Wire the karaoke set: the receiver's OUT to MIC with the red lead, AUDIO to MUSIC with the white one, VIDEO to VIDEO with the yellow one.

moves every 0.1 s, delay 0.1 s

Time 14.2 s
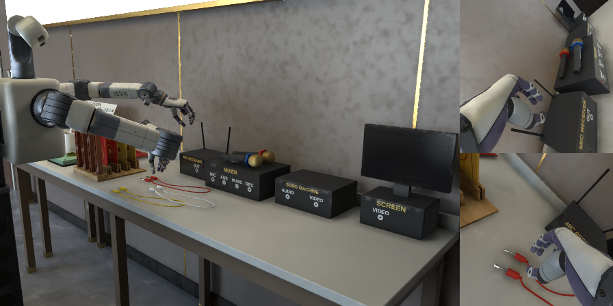C513 R421620686495600502549501587027t515525625i524566626m506567625r490540566l479539560e447570587 L454569702543589513410540520017t515470625i524438626m506438626r490460566l479461560e331533717

Rt500502500i500501500m500499500r500501500l500500499 Lt500497499i499503499m500503499r500500499l500500499
Lt501491497i499505498m500505498r500499498l500500498
Rr500500501l500500501 Lt500499500i500500499m501500500r500499500l500500499e499495500
Ri500501500 Lr500500501e502485498
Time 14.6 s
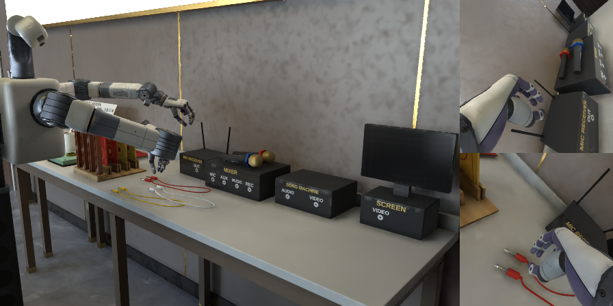C513 R421620686495600502549501587022t515529624i524566625m506565625r490541566l478539559e447570587 L454569702543589513411540520007t516464623i523442625m506442624r490460565l479461559e331533717

Rm500501500 Li501497501m500498501l500500501e502479497
Li500499501e502478496
hold
hold
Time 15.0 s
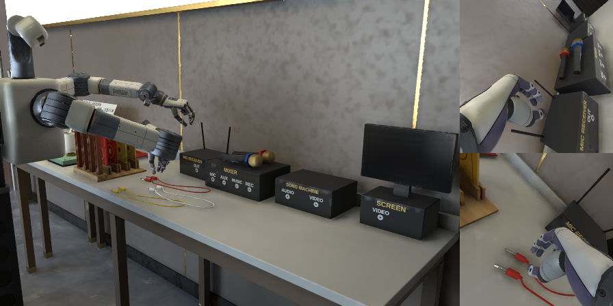C513 R421620686495600502549501587023t515528624i523566625m506566625r490541566l478539560e447570587 L454569702543589513411540520012t515467625i524439625m506440625r490460566l479461559e331525715

hold
L500500501
hold
hold
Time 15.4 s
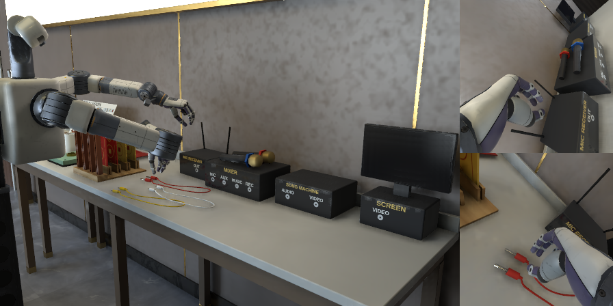C513 R421620686495600502549501587023t515528624i523566625m506566625r490541566l478539560e447570587 L454569702543589513411540520012t515467625i524440626m506440625r490460566l478461560e331525716

R495506503500501501500
R491513506
R492517505
R497516503
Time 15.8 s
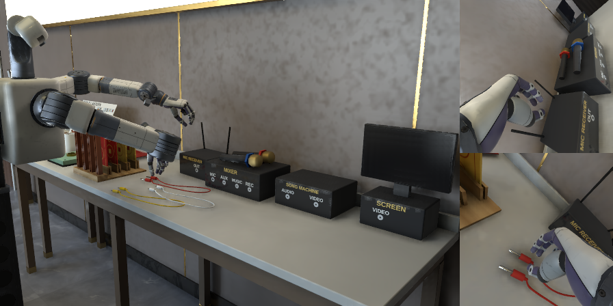C513 R418624687494600502550501587023t515528624i523566625m506566625r490541566l478539560e445572589 L454569702543589513411540520012t515467625i524440626m506440625r490460566l478461560e331526716

R499514500e498504500
R500511500e499503499
R500506500e500501499
hold
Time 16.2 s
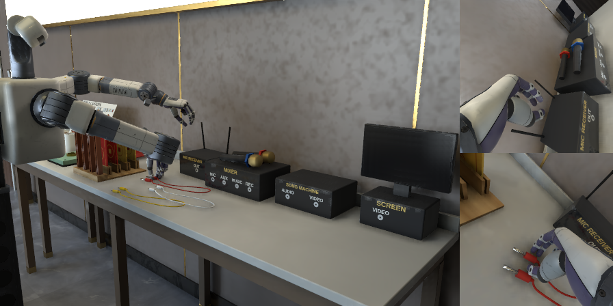C513 R418628687494600502550501587023t515528624i523566625m506566624r490541566l478539560e444574589 L454569702543589513411540520012t515467625i524440626m506440625r490460566l478461560e331526716

R499502499500500500500
hold
Rm501501501
Rt500505500i500496500m500497501
hold
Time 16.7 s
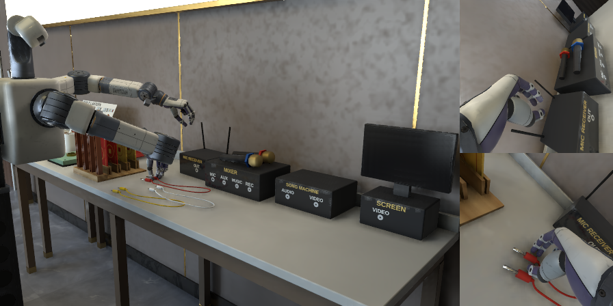C513 R418628687494600503550500587023t515528624i523566625m506566625r490541566l478539560e444574589 L454569702543589513411540520012t515467625i524440626m506440625r490460566l478461560e331526716

Rt500505500i500495500m500496501
Rt500505500i500495500m500495500
Rt500504500i500495500m500495500
Rt500502500i500497500m500495500
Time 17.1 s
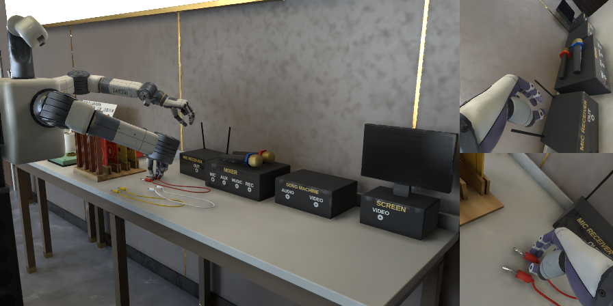C513 R418628688494600503550500587013t515533625i524561626m506562625r490541566l478539560e444574589 L454569702543589513411540520012t515467625i524440626m506440625r490460566l478461560e331526716

Rt500499500i500501500m500495500
R500503499m500495500
Rt500507498i500496499m500499499
Rt501516495i499492498m500497498r500500497l501500498
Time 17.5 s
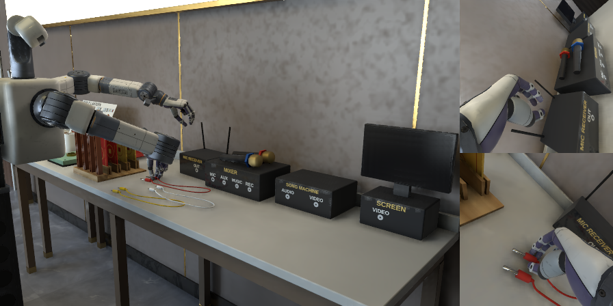C513 R418628688494600503550500587012t515532625i524561626m506558625r490541566l478539560e444574589 L454569702543589513411540520012t515467625i524440626m506440625r490460566l478461560e331526716

Rt502523492i498489496m500494496
Ri498489496m499492496r500500497l501501497
Rr500500497l501500497
Rr500500497
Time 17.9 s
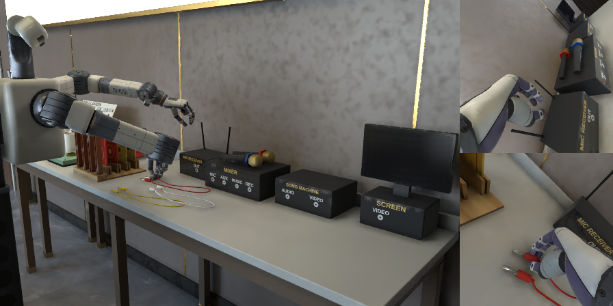C513 R418628687494600503550500587008t514536624i524559625m506559624r490541563l479540557e444574589 L454569702543589513411540520012t515467625i524440626m506440625r490460566l478461560e331526716

Rm500492497r500500497l500500498
Rr500500497l500500498
hold
Rr500501497l500501498
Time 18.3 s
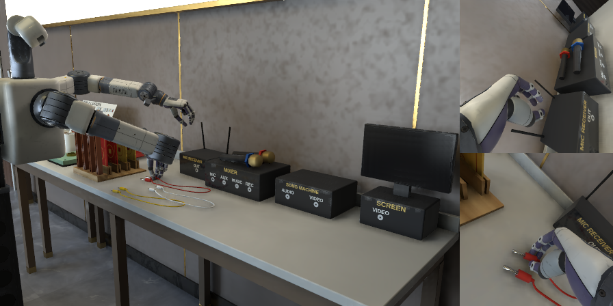C513 R418628687494600503550500587007t514536624i524559625m506559624r490540559l479540554e444574589 L454569702543589513411540520012t515467625i524440626m506440625r490460566l478461560e331526716

R500499500 L501503501
R500494500500501501500 L502506502
R503484499500506502500r500501498l500501498 L503511503
R507475497499511504500 L504513503
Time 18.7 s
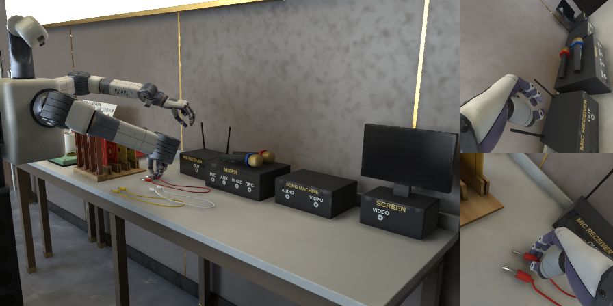C513 R418625687493600503552501585007t514536624i524559625m506559625r490541557l478541552e445573589 L455571703543589513411540520012t515467625i524440626m506440625r490460566l478461560e332527715

R512472494499515505500 L504515503e505506498
R515475492499517505500r499501499 L505515504
R513484492499518505500 L505516504
R510494495499518506500 L505516505
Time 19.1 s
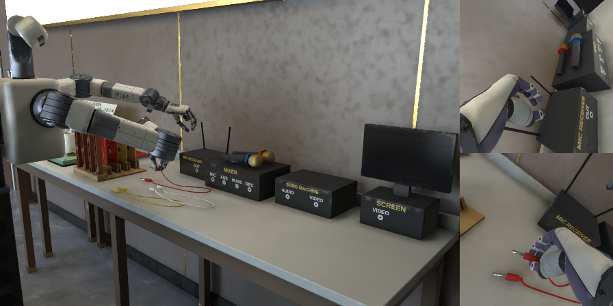C513 R423615684486599504570506571007t514536624i524559625m506559625r490542556l478542551e446570588 L457578704543589513411540520012t515467625i524440626m506440625r490460566l478461560e334530715

R507499496499518506500e499500503 L505516505
R508499496499518506500 L505517505
R508500496499518506500 L505516504
R509501495499518506500 L505515505
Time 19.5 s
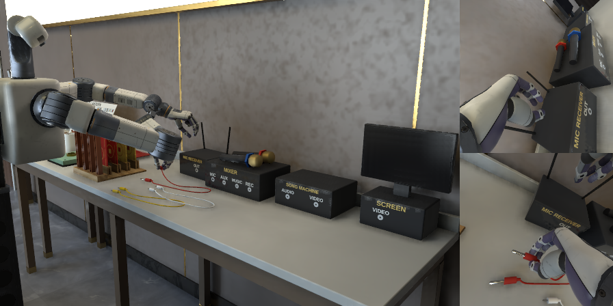C513 R426615683480598507584513553007t514536624i524559625m506559625r490542556l478542551e446571588 L458583706543589513411540520012t515467625i524440626m506440625r490460566l478461560e336533714

R509501495499518505500 L504516504
R510502494499518505500 L504516504
R509502494499518506500 L504516504
R510502494499518506500 L504514504
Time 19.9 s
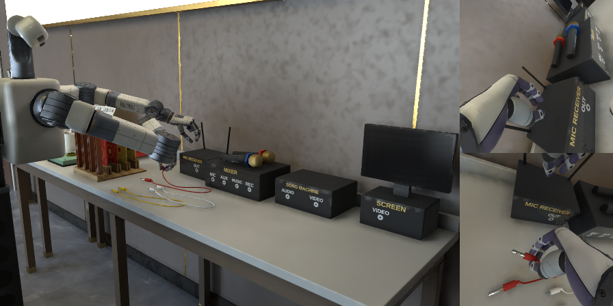C513 R430616681475596512593521530007t514536624i524559625m506559625r490542556l478542551e445573589 L460590708543589513411540520012t515467625i524440626m506440625r490460566l478461560e338538713

R510502494499518506500 L503512502
R510503494499518506500e499501501 L502511501e504503497
R509502494499518505500 L501510501
R510502494499518505500 L500510501
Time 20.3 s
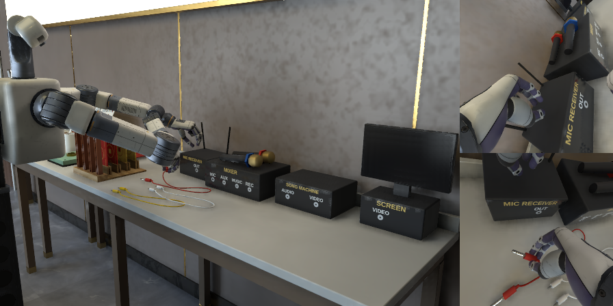C513 R434616679470594519595530502007t514536624i524559625m506559625r490542556l478542551e444574588 L461595709543589513411540520012t515467625i524440626m506440625r490460566l478461560e340542711

R510503494499518506500 L500511500
R510503495499518506500 L500510500
R509503495499518506500 L500509500
R509502495499518506500 L500508501
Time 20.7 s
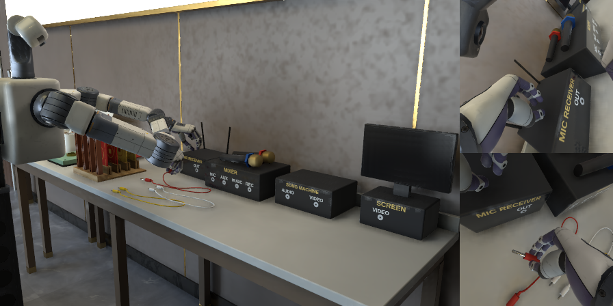C513 R438618677468591526590538478007t514536624i524559625m506559625r490542556l478542551e443576588 L461599709543589513411540520012t515467625i524440626m506440625r490460566l478461560e340544711

R509502495499518505500 L500507500
R509502496499518505500 L500505500
R508502497499518506500 L500504500
R508502498499518506500e499501503 L500504500
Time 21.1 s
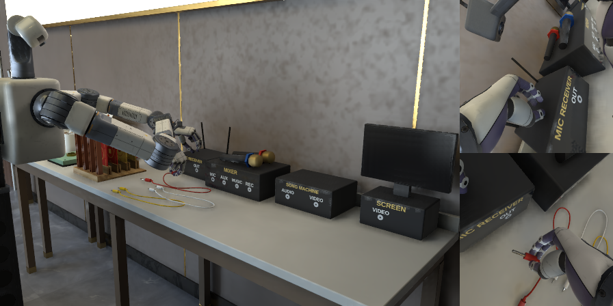C513 R441618675469589533578544455007t514536624i524559625m506559625r490542556l478542551e442578589 L461602709543589513411540520012t515467625i524440626m506440625r490460566l478461560e340546711

R510502499499516505500 L500505500
R513503500499514504500 L500506500
R517504505500511504500 L501508501
R519504509500509503500 L501509501
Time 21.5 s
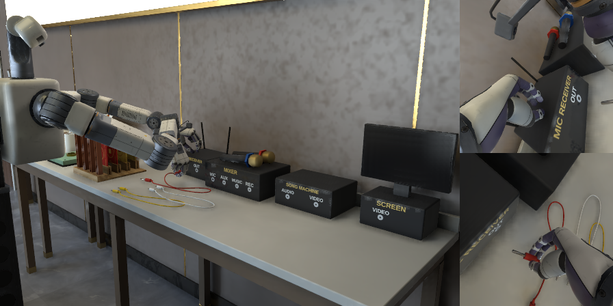C513 R446619676470587539564548440007t514536624i524559625m506559625r490542556l478542551e441578591 L461602709544589513411541520011t515466624i524440626m506440625r490460566l478461560e340546710

R518503513500507502500 L501510500
R516503514499506502500 L502512500
R511502510499504502500 Lt501503501
R506502505500502501500
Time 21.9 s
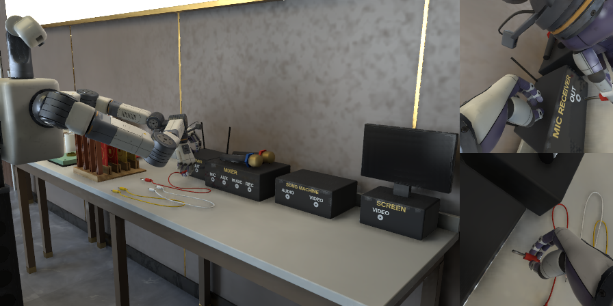C513 R452619680471587540557550435007t514536624i524559625m506559625r490542556l478542551e440576597 L460602709544589514411541520009t514464623i524440626m506440625r490460566l478461560e340547710

R503502501 Lt502504501
Lt502505502
Lt502505502
Lt502506502
hold
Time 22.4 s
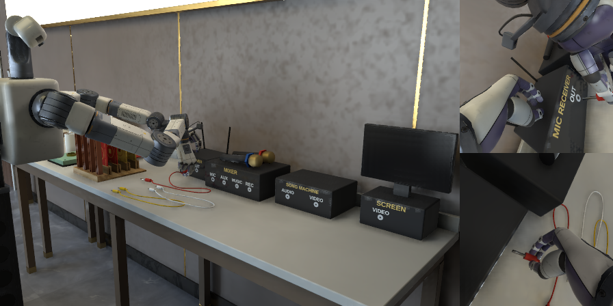C513 R452619680471586541557550435007t514536624i524559625m506559625r490542556l478542551e440577596 L460602708544589514411541520010t514464624i524440626m506440625r490460566l478461560e340547710

R504503502 Lt503506502
R504504503 Lt503507502
hold
Lt503507502
R503502501 Lt503508502
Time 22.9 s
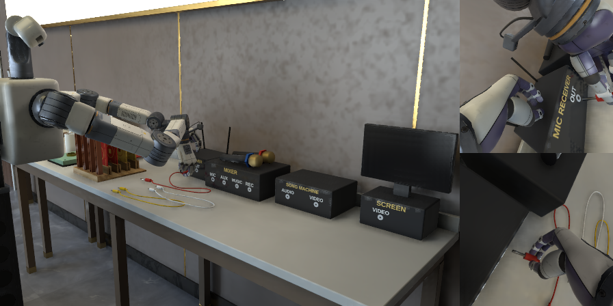C513 R452620681471587541557550435007t514536624i524559625m506559625r490542556l478542551e440576597 L461602709544589514411541520010t514465624i524440626m506440625r490460566l478461560e340546710

hold
Lt504508502
R503501502498504503500
R504501503495509505500 Lt504509502
R505501503495508504500
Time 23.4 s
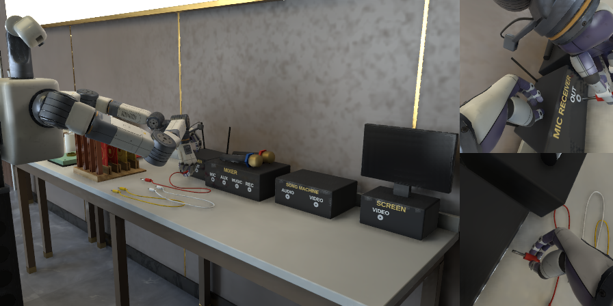C513 R453620681471586541553550432007t514536624i524559625m506559625r490542556l478542551e439576599 L461602709544589514411541520011t514465624i524440626m506440625r490460566l478461560e340546710

R505502503497504502500
R505502503 Lt504509502
R505502504500501501500
R506502504 Lt504509502
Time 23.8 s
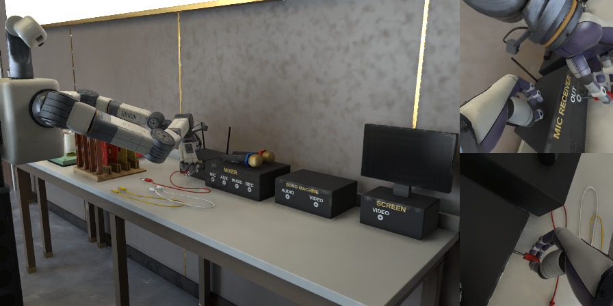C513 R454620681471587539548549427007t514536624i524559625m506559625r490542556l478542551e438575602 L461602709544589514411541520011t515466624i524440626m506440625r490460566l478461560e340546710

R506502505 Lt504510502
R506501506
R507502507
R508502507
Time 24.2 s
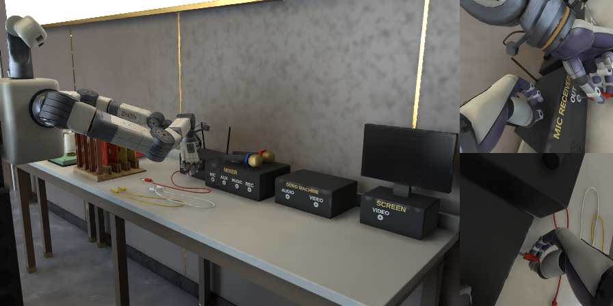C513 R456620683470587540547549427007t514536624i524559625m506559625r490542556l478542551e438573604 L461602709544589514411541520011t515466624i524440626m506440625r490460566l478461560e340546710

R509502507
R509502507 Lt505510502
R509501508
R507501508
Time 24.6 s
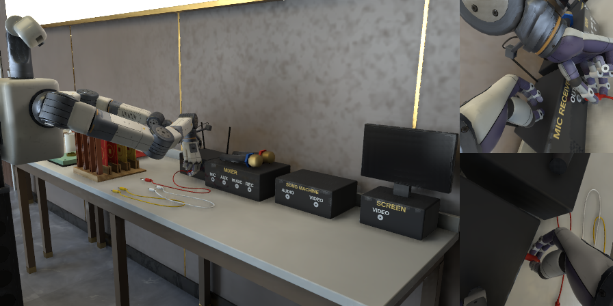C513 R458620685470587539547549427007t514536624i524559625m506559625r490542556l478542551e437572607 L461602709544589514411541520011t515466624i524440626m506440625r490460566l478461560e340547710

R507501508 Lt505510503
R508500509 Lt505511503
R509500510
R510500511
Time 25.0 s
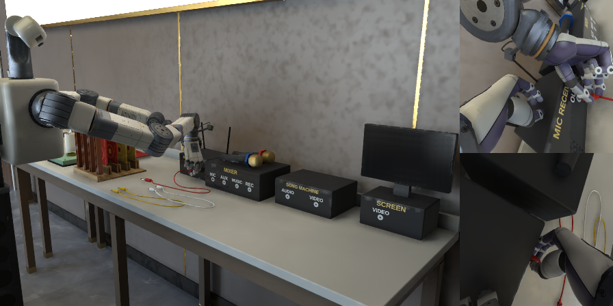C513 R459620687470587539547549426007t513537624i524559626m506559625r490542556l478542551e436570610 L461602708544589514411541520011t514466624i524440626m506440625r490460566l478461560e341547710

R509501511
Lt506512502
hold
Lt507513502
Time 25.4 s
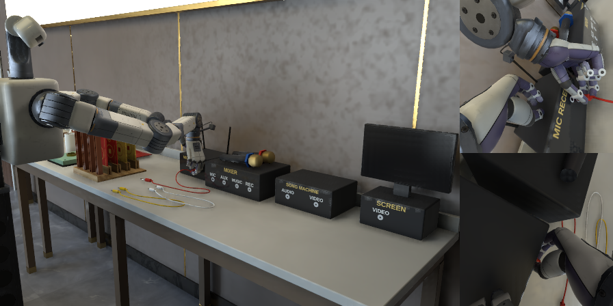C513 R461620688470587539547549426007t513537624i524560626m506560625r490542556l478542551e435569612 L461602708544589514411541520011t514466624i524440626m506440625r490460566l478461560e341547710

L501512501
hold
hold
R503501504 Lt507513503
R502502502 Lt508513503
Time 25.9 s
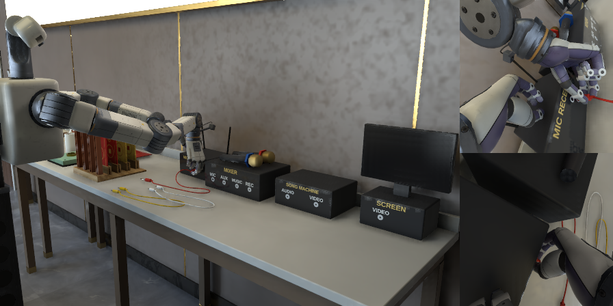C513 R461620688470587539547549426007t513537624i524560626m506560625r490542556l478542551e435569611 L461602709544589514411541520011t514466624i524440626m506440625r490460566l478461560e340547710

R501502500 Lt508514503
R500502499
R500502499
Rt502513495i498492497m500494497r500501500
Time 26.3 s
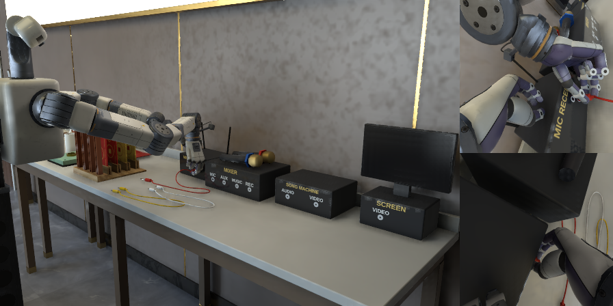C513 R461620688471587540547549427007t514537624i525560626m506559625r490542556l478542551e436570610 L461602709544589514411541520011t516466624i524440626m506440625r490460566l478461560e340547710

Rt502515495i498491497m500493497
Rt502517494i498490497m500492497 Lt506515503
Rt503519493i497489496m499491496
Rt502517494i498490497m499493497r500500501l500500501 L500510499
R502501500t501507497i498497498m499499498r500499502l501499503 L500505499t505515502
R503497498t501495500i500504500m500505500r500498505l501498507 L499498500
R504490493t501491501i500507500m500507501r500498508l500498504e507495492 L498489500
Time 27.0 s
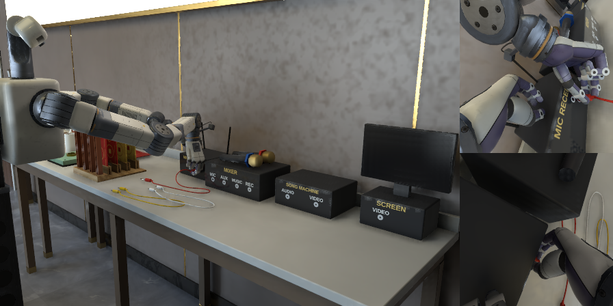C513 R461620688470587539547549427009t514536624i524560625m506560625r490542557l478541552e436570609 L461602709544589514411541520013t516467625i524440626m506440625r490460566l478461560e340546711

R500482489500495498500t501491500i500507500m501507501r500498507l500499503 L496479501
R491478486501486496500i500504500l500500502 L494471501500499500500t499500500
R482478485501479494500t500498500m500501500r500500502 L493468501t496490499
R477479486502475493500r500500501 L493468502t495488498
